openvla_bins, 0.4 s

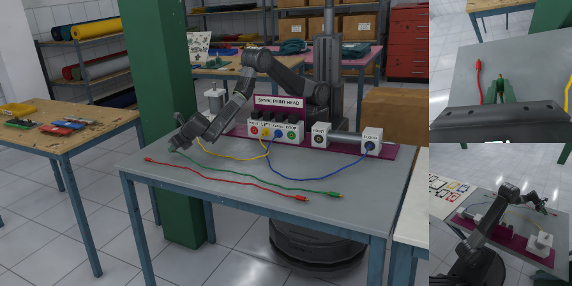R -181 25 1579, -51 45 73, 64 -37 67, 14. Base. Camera 684, -11 -91 -40

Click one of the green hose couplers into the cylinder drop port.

148 106 142 133 179 151 0 128 128 128
